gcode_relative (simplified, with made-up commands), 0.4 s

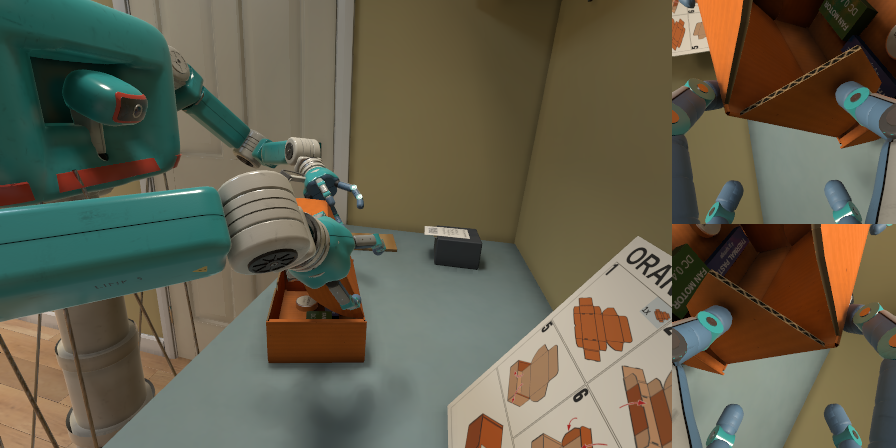R 540 -89 173, 20 83 -51, 89 6 46, 90, tips 0 -51 123, 52 0 123, 0 52 123, -52 0 123. L 488 148 171, 53 -67 -52, -84 -32 -44, 90, tips 0 51 124, 52 0 123, 0 -52 123, -52 0 123. Base. Camera 605 -529 373, -16 94 -30, 98 18 2

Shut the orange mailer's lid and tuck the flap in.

T1 G91 G1 X-21.5 Y-5.1 Z-17.4 A3.5 B-16.1 C-0.6 S89.6
T1 M100 (index) -0.9 0.0 -0.1
T2 G91 G1 X-21.4 Y-4.3 Z-15.6 A3.2 B-16.2 C-0.5 S90.3
T2 M100 (thumb) 0.0 -0.6 -0.9
